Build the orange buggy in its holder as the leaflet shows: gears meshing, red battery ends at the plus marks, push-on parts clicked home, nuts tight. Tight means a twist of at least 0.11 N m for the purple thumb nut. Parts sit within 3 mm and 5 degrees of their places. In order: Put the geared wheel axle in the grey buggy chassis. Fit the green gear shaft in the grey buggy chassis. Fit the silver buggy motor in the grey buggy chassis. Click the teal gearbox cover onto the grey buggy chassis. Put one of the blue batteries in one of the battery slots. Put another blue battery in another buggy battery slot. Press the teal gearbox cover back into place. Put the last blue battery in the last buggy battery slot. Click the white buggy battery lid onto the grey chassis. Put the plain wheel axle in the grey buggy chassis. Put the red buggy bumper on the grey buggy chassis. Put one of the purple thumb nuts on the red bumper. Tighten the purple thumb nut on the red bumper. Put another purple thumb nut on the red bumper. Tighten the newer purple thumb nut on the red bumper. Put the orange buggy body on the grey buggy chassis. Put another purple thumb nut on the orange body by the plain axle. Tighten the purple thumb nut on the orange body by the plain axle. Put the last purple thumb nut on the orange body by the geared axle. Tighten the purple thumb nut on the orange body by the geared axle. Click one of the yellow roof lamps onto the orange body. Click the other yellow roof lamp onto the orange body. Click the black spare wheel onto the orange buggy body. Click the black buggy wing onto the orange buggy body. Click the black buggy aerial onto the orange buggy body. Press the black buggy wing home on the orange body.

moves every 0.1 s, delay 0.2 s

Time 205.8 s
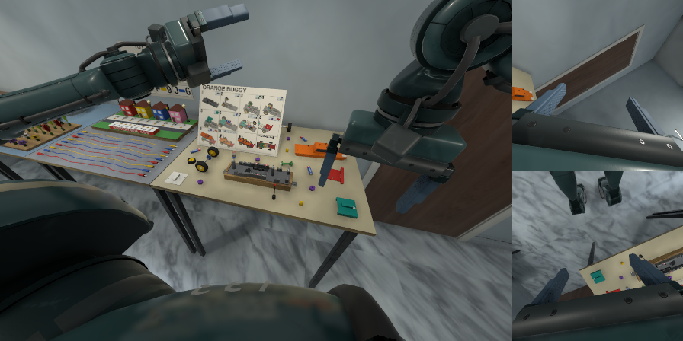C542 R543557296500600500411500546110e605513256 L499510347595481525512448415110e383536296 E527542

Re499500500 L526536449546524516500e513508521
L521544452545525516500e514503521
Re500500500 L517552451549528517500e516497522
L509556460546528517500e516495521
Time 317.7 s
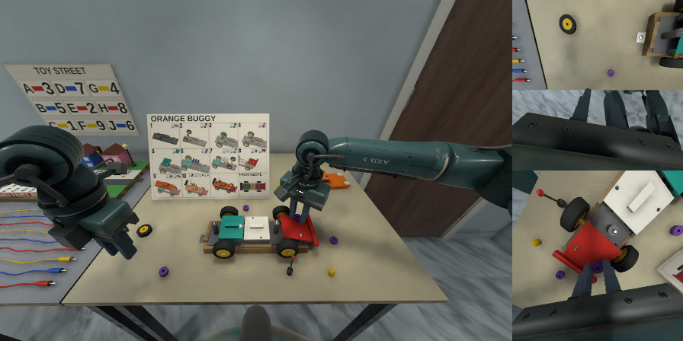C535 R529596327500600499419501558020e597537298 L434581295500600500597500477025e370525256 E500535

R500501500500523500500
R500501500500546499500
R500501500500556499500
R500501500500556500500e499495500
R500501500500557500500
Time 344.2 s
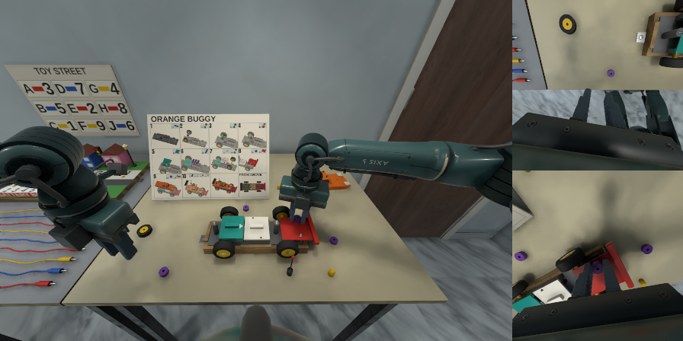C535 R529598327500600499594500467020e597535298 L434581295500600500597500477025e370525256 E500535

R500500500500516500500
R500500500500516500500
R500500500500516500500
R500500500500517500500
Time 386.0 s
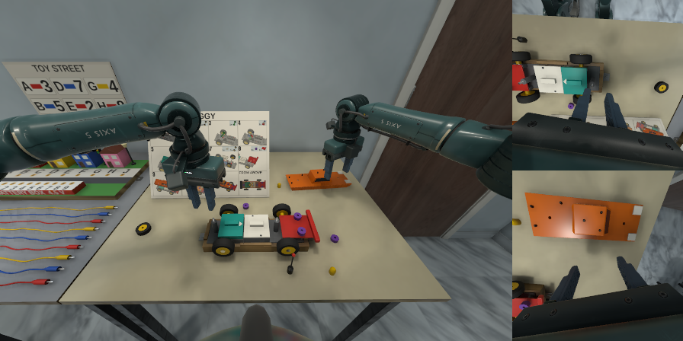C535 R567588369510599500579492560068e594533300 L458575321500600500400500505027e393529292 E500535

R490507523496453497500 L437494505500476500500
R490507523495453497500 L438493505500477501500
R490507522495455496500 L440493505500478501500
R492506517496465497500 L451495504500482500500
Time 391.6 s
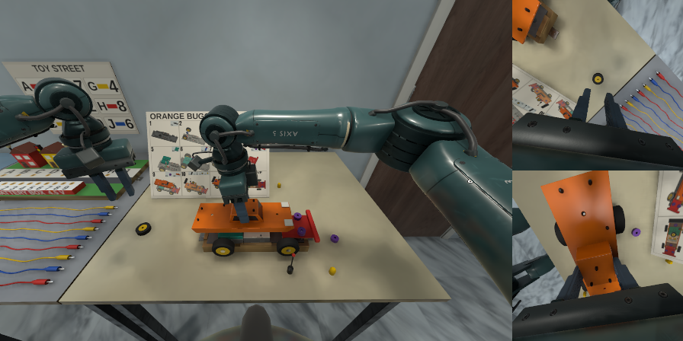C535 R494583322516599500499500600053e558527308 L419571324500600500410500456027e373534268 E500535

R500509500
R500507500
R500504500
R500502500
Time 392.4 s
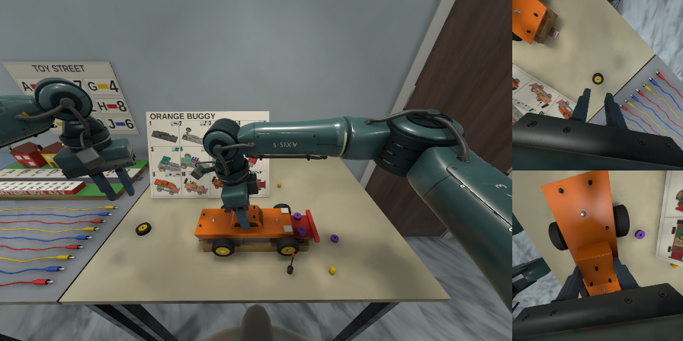C535 R494587322516599501499500600053e559529309 L419571325500600500410500456027e373534268 E500535

hold
hold
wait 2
R499491500
R497482502500499500500
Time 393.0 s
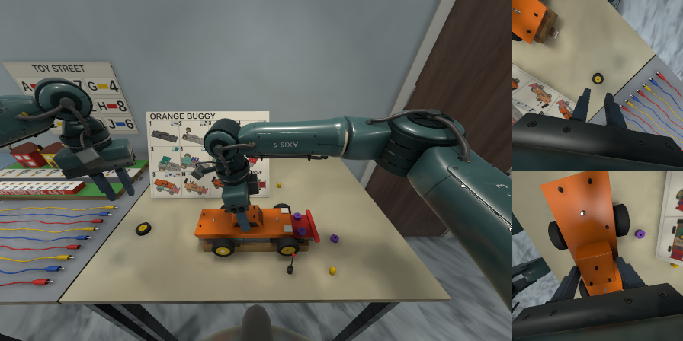C535 R494587322516599501499500600065e559529309 L419571324500600500410500456027e373534268 E500535

R495474511499491502500
R494472524497480504500
R496482538496469506500
R497499547497463507470
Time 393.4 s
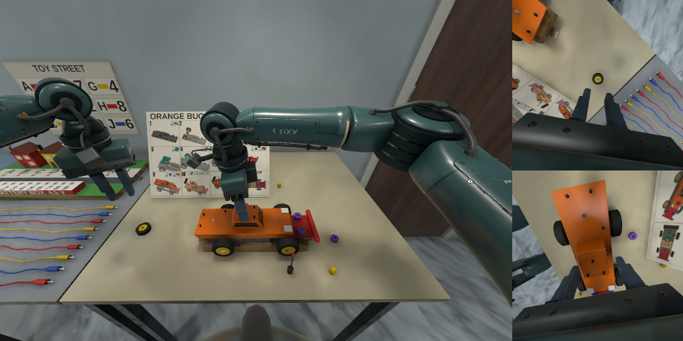C535 R492576329511599501479502598065e558525308 L419571325500600500410500456027e373534268 E500535

R499518546498464507500
R499530539499469506500
R499538526500479504500
R500540514500488503500
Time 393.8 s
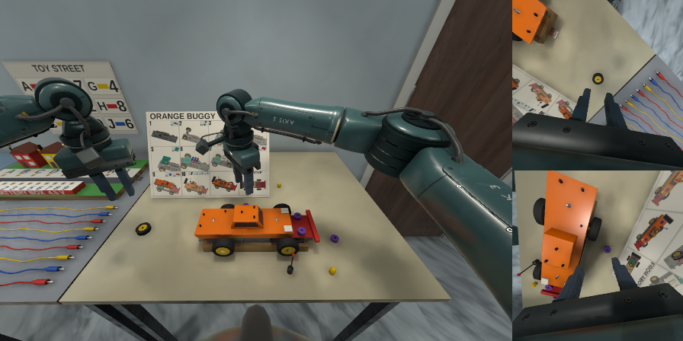C535 R492585347502600500436501577037e556532309 L419571324500600500410500456027e373534268 E500535

R500533506
R500523503501498500500
R499512500
hold
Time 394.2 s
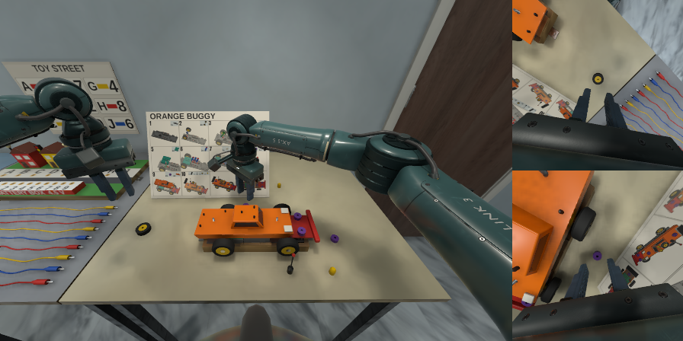C535 R492597349500600500430500572035e555539310 L419571324500600500410500456027e373534268 E500535

hold
R501500500
R501501500
R501506500
R501512500499501501500
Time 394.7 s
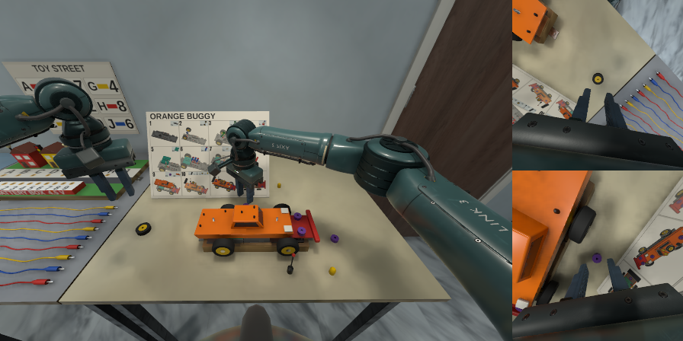C535 R492598349500600501430500572035e555540310 L419571324500600500410500456027e373534268 E500535

R501517500
R500519500
R500517500
R500511500
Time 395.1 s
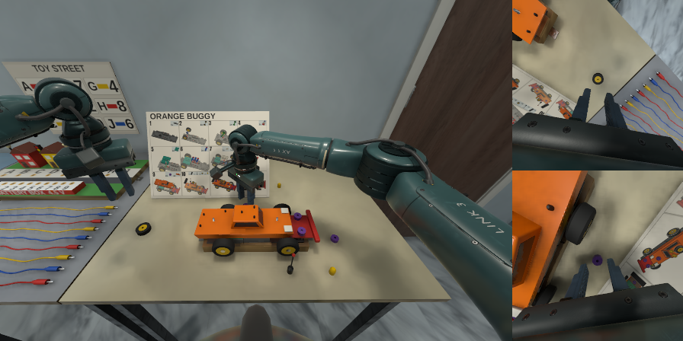C535 R492603349499600500431500572035e556544310 L419571324500600500410500456027e373534268 E500535

R500506500
hold
hold
R500500500500500500475
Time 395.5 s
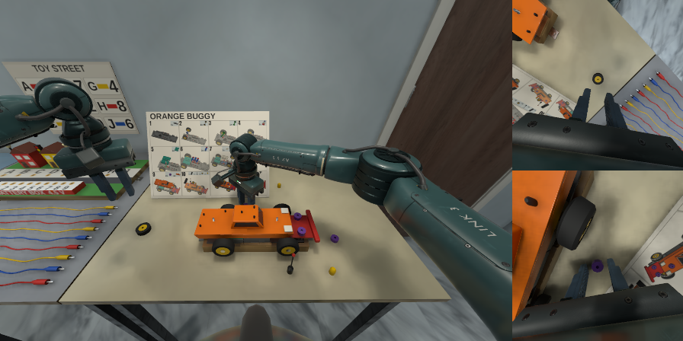C535 R492608349500600500431500572035e555545310 L419571324500600500410500456027e373534268 E500535

hold
hold
hold
hold
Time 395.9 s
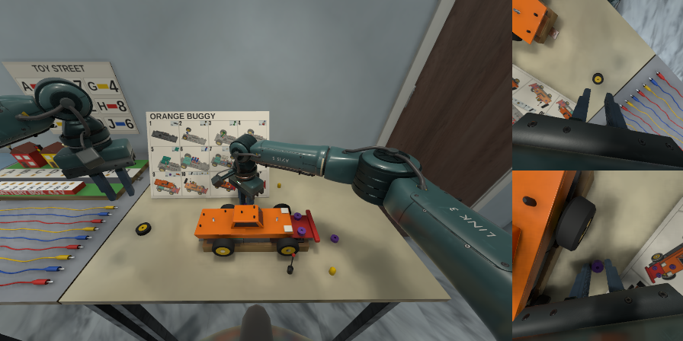C535 R492608349500600500431500572019e555545310 L419571324500600500410500456027e373534268 E500535

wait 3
R501490500
R503480499500497500500
R514470496500486500500
R526466492500473499500
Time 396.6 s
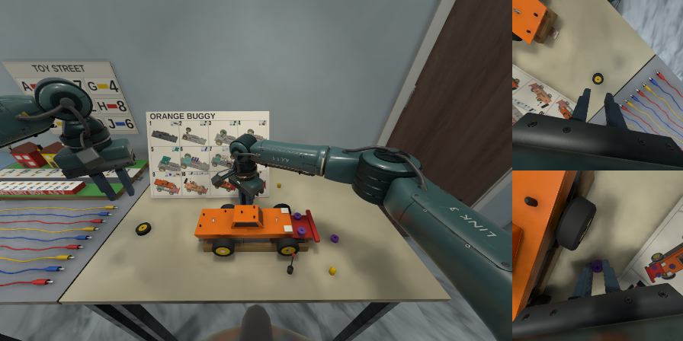C535 R492605349499600500430500572019e556543310 L419571324500600500410500456027e373534268 E500535

R536469488500462500500
R539477484500456499500e542486493
R534481476499453499500e539488491
R524482467499451499500 Le500497499
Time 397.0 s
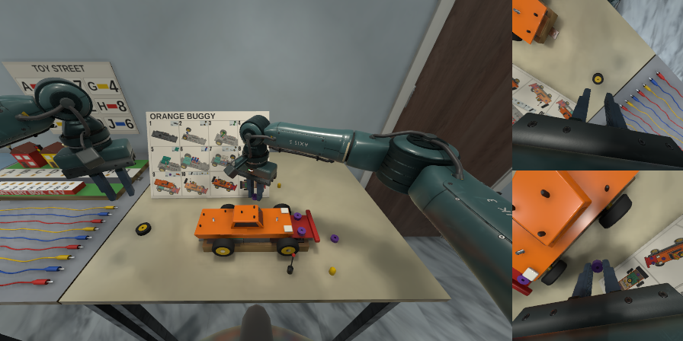C535 R506591344500600501404499528019e572536308 L419571324500600500410500456027e373534268 E500535

R514483460499451499500
R508485457499454499500
R503493465499465500500
R501501477499478500500
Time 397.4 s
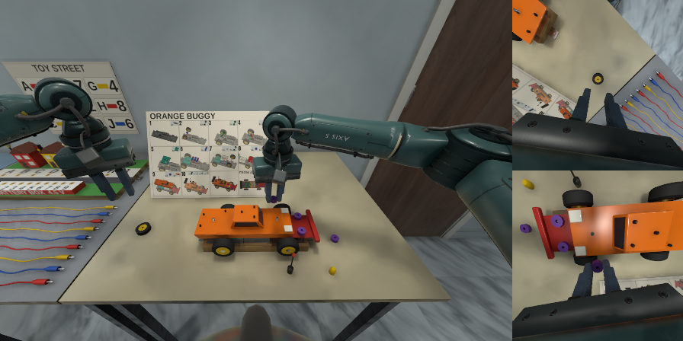C535 R513583328500600500409500459019e584533304 L419571325500600500410500456027e373533268 E500535

R500504489499489500500
hold
hold
hold
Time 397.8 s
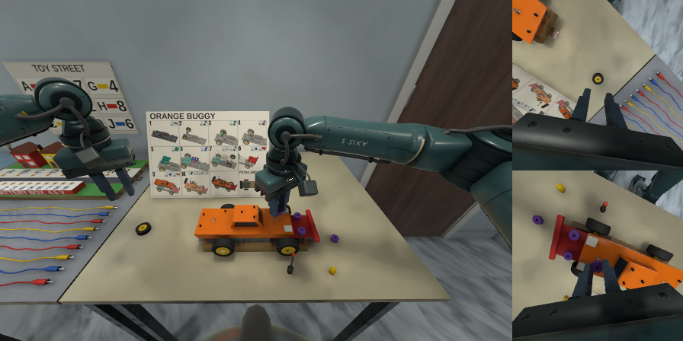C535 R514584322500600499419500441019e586534304 L419571324500600500410500456027e373533268 E500535

R499504499500500499500
R499508499
R500509499
R500508499
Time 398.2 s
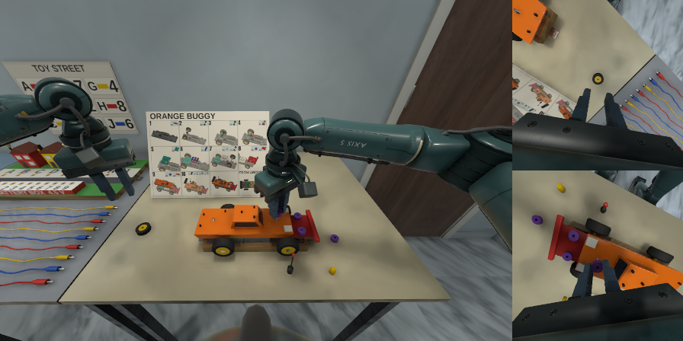C535 R513585322501600499419500441019e585534304 L419571324500600500410500456027e373533268 E500535

R500507500
R500506500
hold
hold
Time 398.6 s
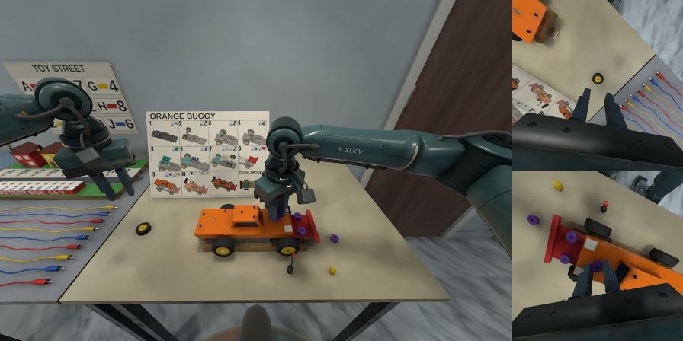C535 R513588322501600499419500441019e585536304 L419571324500600500410500456027e373533268 E500535

R500501500500525499500
R500501500500549499500
R500501500501559500500e501494499
R499501500501560500500
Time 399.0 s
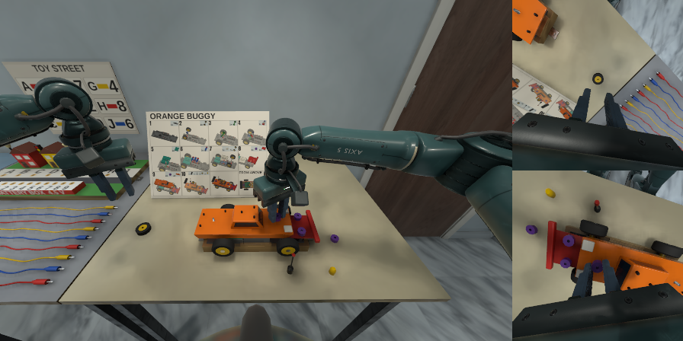C535 R513588322502600499404501472019e585535304 L419571325500600500410500456027e373533268 E500535

R499501500500560500500
R499501500500559500500
R499501500501559500500
R499501500501560500500
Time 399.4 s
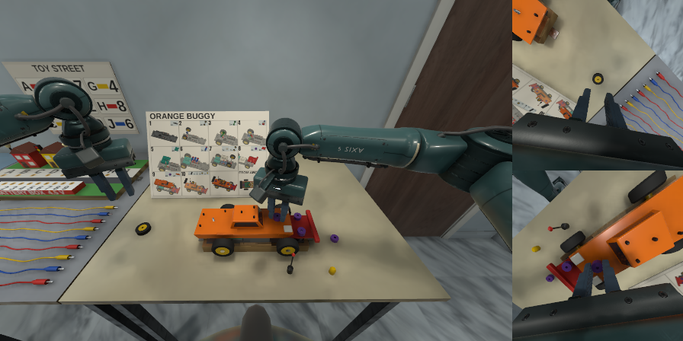C535 R514588322501600499417502556019e585533304 L419571325500600500410500456027e373533268 E500535

R498501500501560500500e498494500
R498501500501560500500
R498501501501559500500
R498501501501559500500
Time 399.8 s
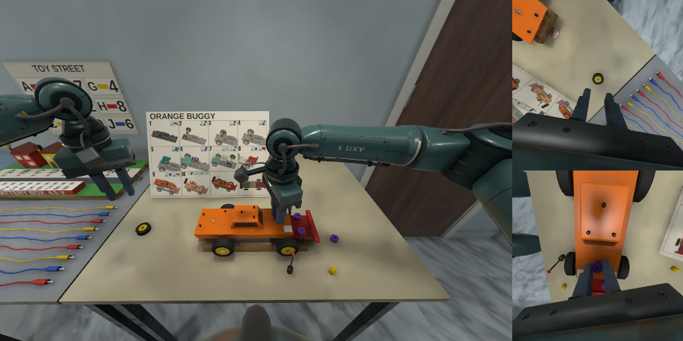C535 R514589322502600499491502600019e585532304 L419571325500600500410500456027e373533268 E500535

R498501501501560500500e499493499
R498501501502560500500
R498501501502559500500
R498501501501559500500
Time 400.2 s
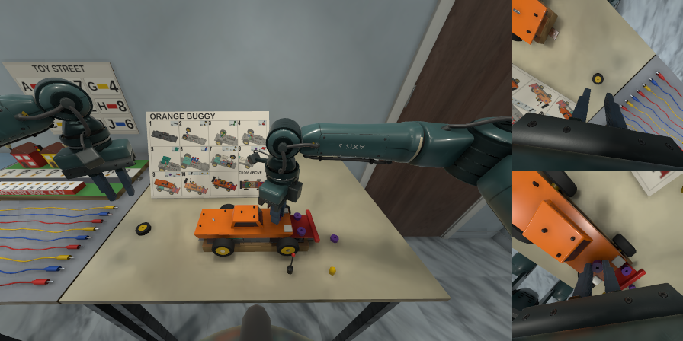C535 R514588321502600498571500570019e585529303 L419571325500600500410500456027e373533268 E500535

R498501501501560500500
R499501501501560499500
R499501501501559499500
R499501501501559499500e498491499
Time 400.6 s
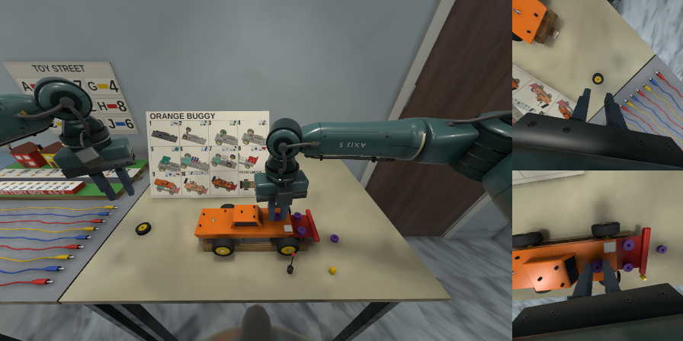C535 R513588321501600498599499490019e585527303 L419571325500600500410500456027e373533268 E500535

R499501501501560499500
R500501501501560499500
R500501501501560500500
R500501501501555500500
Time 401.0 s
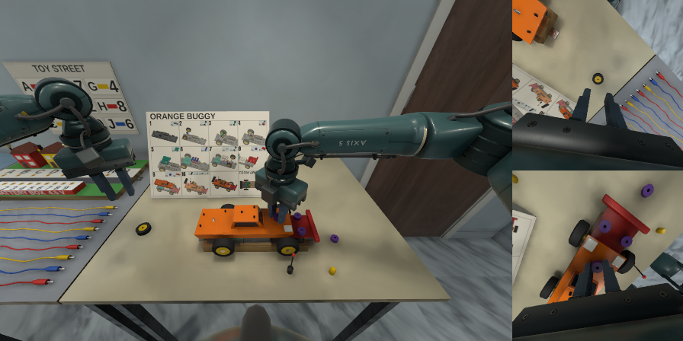C535 R513589321501600499556498417019e584524302 L419571325500600500410500456027e373533268 E500535

R500501501501535499500
R500501500500509499510
R500501500500478500507
R500501500500453501500e502503500
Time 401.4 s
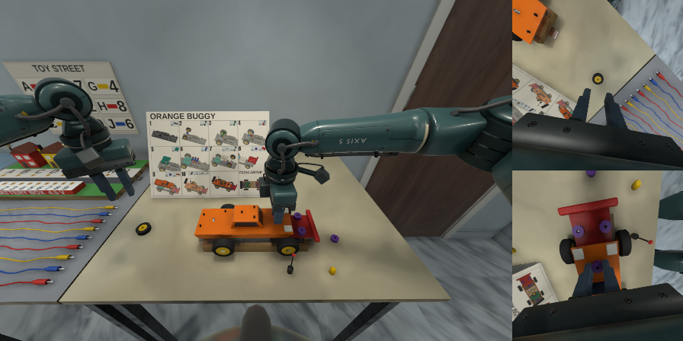C535 R513589322502600499508498400021e583522302 L419571324500600500410500456027e373533268 E500535

R500500500500441501500
R500499501499439500500
R500500501499440500500
R500500500500440500500
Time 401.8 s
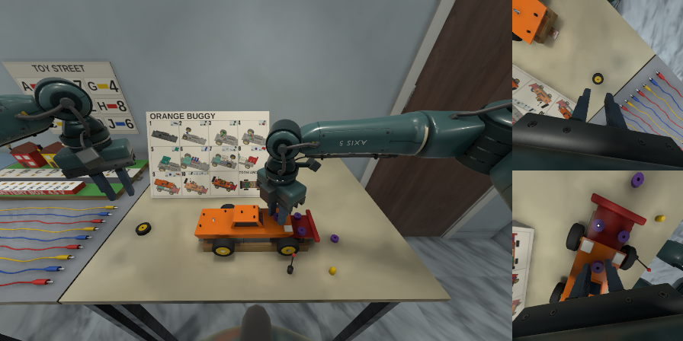C535 R513589322501600498582498443026e584525302 L419571324500600500410500456027e373533268 E500535

R501500499500439500500
R500500500499439501500
R500500500499440501500e502504500
R500500500500440500500
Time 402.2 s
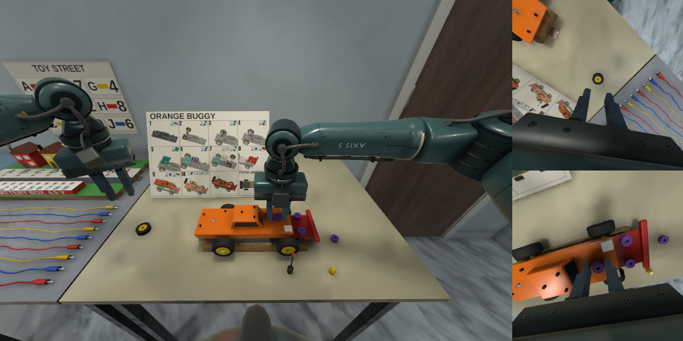C535 R513589322501600498596499529026e585528303 L419571324500600500410500456027e373533268 E500535

R500500500500439500500
R500500500499439500500
R500500500499440500500
R500500500499440501500
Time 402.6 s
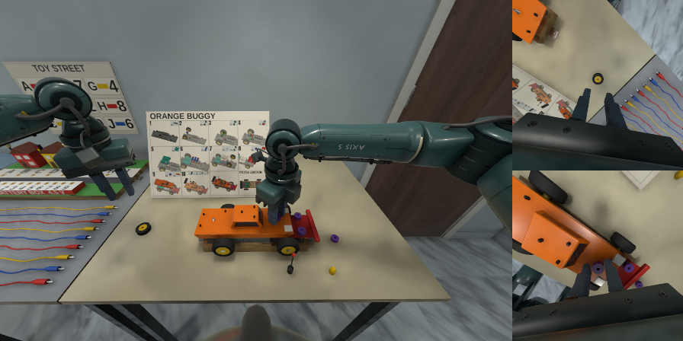C535 R513589322502600499547500588026e585530303 L419571324500600500410500456027e373533268 E500535

R500501500499440501500e501503500
R500500500500440500500
R499500500500439500500
R499500500499439500500
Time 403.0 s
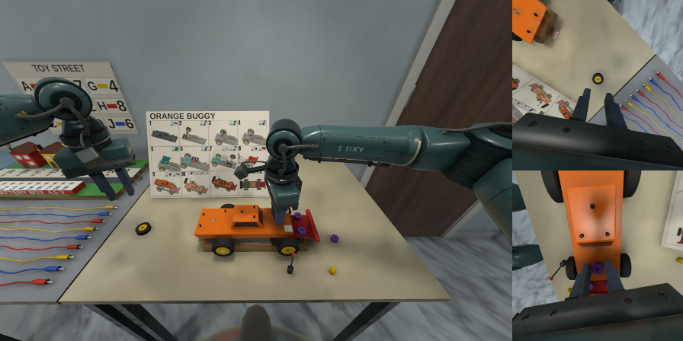C535 R513589322502600499452501587026e585532304 L419571324500600500410500456027e373533268 E500535

R500500500499440500500
R500500500499440501500
R501500500499439501500e500501500
R501500500499439500500
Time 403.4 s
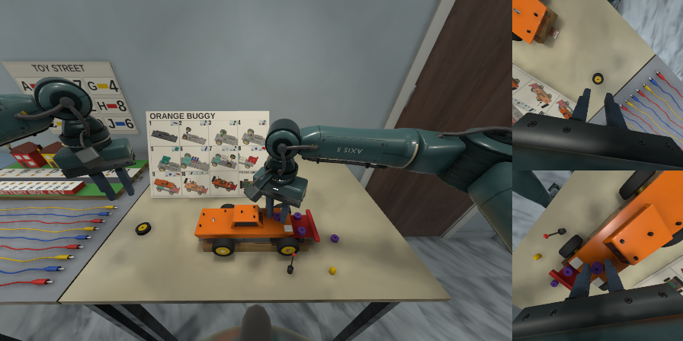C535 R513589322501600499401501517026e585535304 L419571325500600500410500456027e373533268 E500535

R500500500500440500500
R500501500500444500500
R500500500500464500500
hold
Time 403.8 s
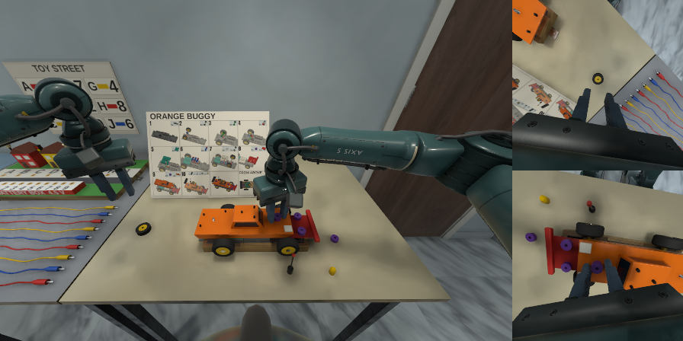C535 R513589322501600499417501444026e585536304 L419571324500600500410500456027e373533268 E500535

R500500500500498500500
hold
R500500500
R500500500500504500485
R500500500500525500500
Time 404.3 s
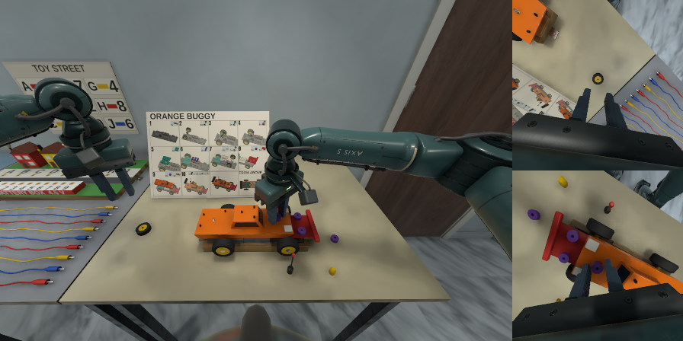C535 R513589322501600499424501435026e585536304 L419571324500600500410500456027e373533268 E500535

R500500500500547500500
R499500500500558500500e498494500
R499500500501561500500
R499500500501561500500
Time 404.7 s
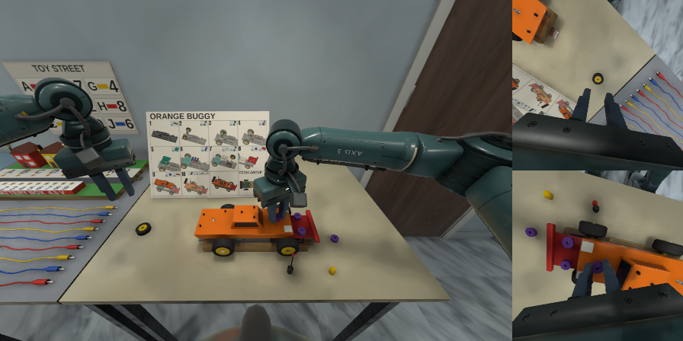C535 R514589322501600499403501475020e585535304 L419571324500600500410500456027e373533268 E500535

R499500500501560499500
R499500500500560500500
R499500500501561500500
R499500500501561500500e498495500
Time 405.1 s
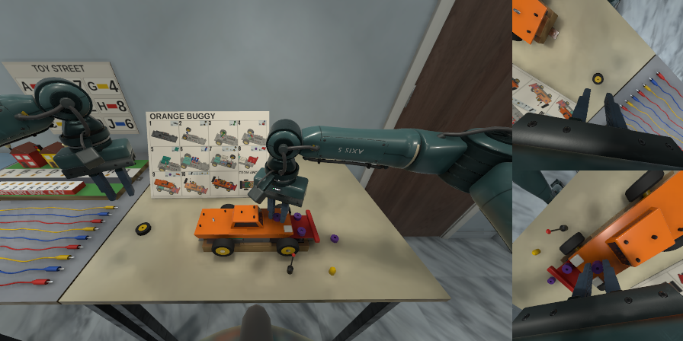C535 R514589322502600499420502560019e585534304 L419571324500600500410500456027e373533268 E500535

R499500500501560500500
R499500500501560500500
R499500501501560500500e500493499
R499500501501560500500
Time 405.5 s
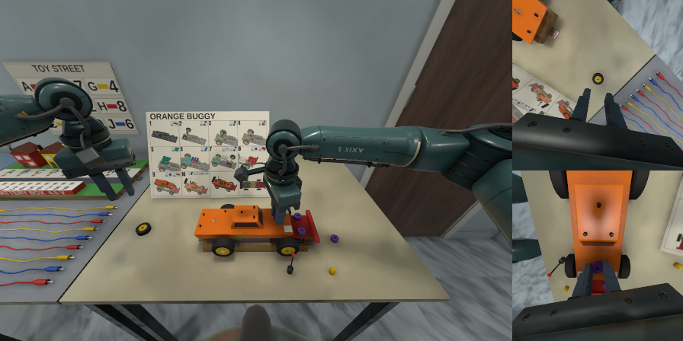C535 R514589321502600499497501600019e585532304 L419571325500600500410500456027e373533268 E500535

R499500501501561500500
R499500500501561499500
R499500500501560499500
R499500501501560499500
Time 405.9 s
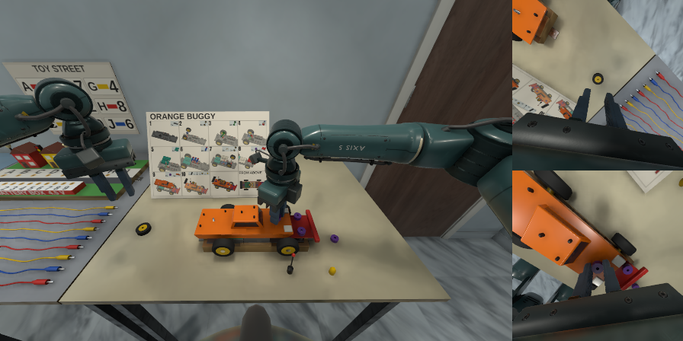C535 R514589322501600498583500556019e585530303 L419571324500600500410500456027e373533268 E500535

R499500501501560499500e498491499
R499500501501560499500
R499500501501561499500
R499500500501561500500
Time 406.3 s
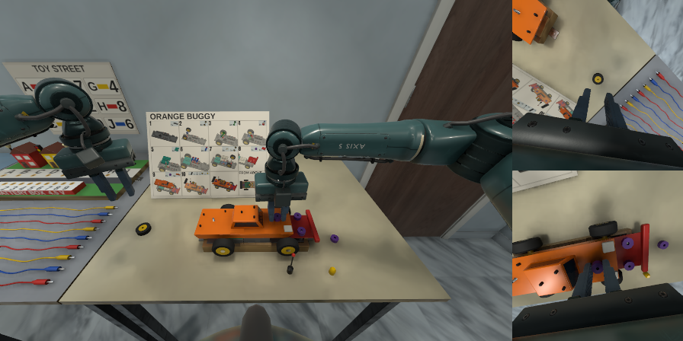C535 R513589322501600498598498482019e584527303 L419571325500600500410500456027e373533268 E500535

R499500500501561499500
R499500501501560499500
R499500501501556500500e498490498
R499500500501536500500
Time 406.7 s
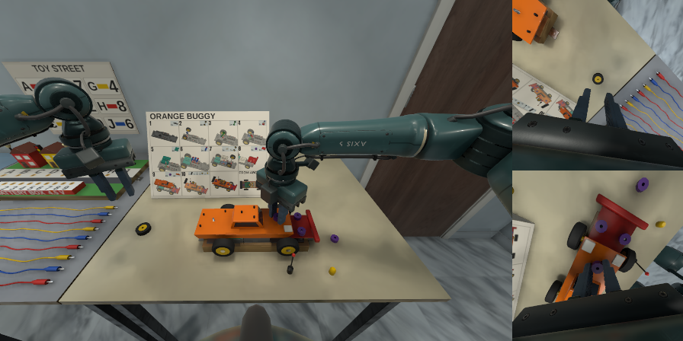C535 R513589322502600499547498412019e584524302 L419571324500600500410500456027e373533268 E500535

R500500500500509500510
R500500500500477501506
R500500500500453501500
R500500500499442500500
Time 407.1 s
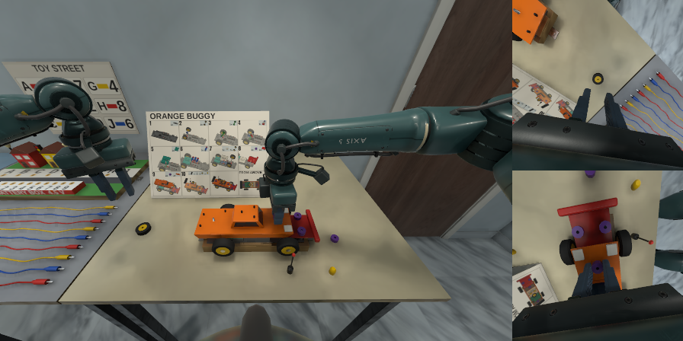C535 R513589322501600499521499402025e584522302 L419571324500600500410500456027e373533268 E500535

R500500500499440500500
R500500500500439500500
R500501500500439500500
R500500500499440500500e500504501
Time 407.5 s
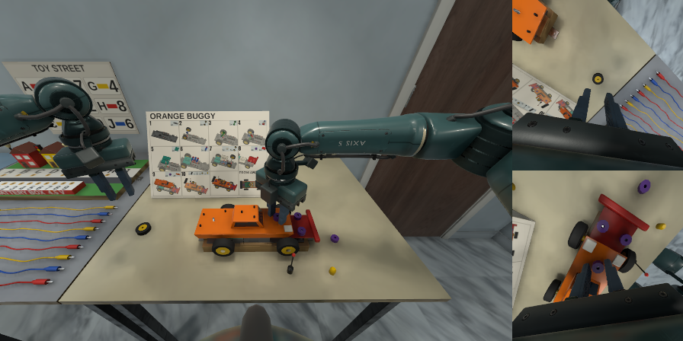C535 R513589322501600499582498443025e584526303 L419571324500600500410500456027e373533268 E500535

R500500500499440501500
R500500500499439501500
R500501500500439500500
R500500500500440500500
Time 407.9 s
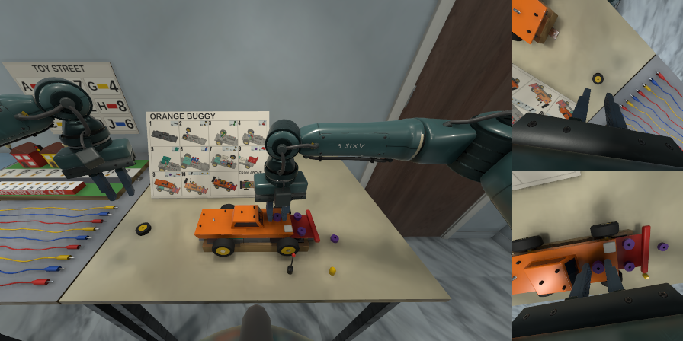C535 R513589322501600499596499529025e585529303 L419571325500600500410500456027e373533268 E500535

R500500500499440500500e501502500
R500500500499440500500
R500500500499440501500
R500500500499439501500 L500500500
